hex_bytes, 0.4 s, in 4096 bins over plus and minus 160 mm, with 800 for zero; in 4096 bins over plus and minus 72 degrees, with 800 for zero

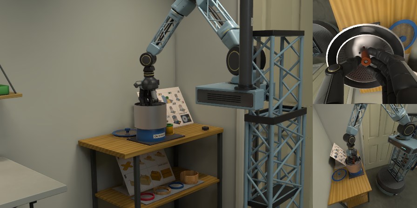R -42 369 2315, 2 100 6, -53 -4 85, 23, tips 0 -21 175, 30 15 176, 0 25 178, -30 16 177. Camera 569, 0 15 99, 100 2 0

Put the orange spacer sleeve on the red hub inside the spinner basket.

8027F2883800800800F27800800800800800800800800800800800800
